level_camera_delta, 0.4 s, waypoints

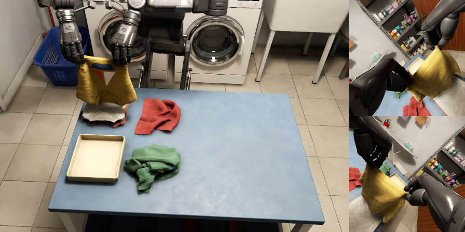R -342 745 990, 9 97 -20, 26 -22 -94, 0, tips 12 47 123, 23 58 127, 2 53 129, -12 47 122, -27 49 109. L -199 745 985, -11 98 -19, 33 22 92, 0, tips 19 -39 125, 22 -55 127, 5 -52 125, -13 -47 121, -28 -49 109. Base. Camera 1034, 1 73 69, 100 -2 0

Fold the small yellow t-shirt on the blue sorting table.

R516481538505500500500t510540473i496471486m503481489l500500500 L516482537505500500500t503454470i496533482m501512494r500500500l500500500 B500500500
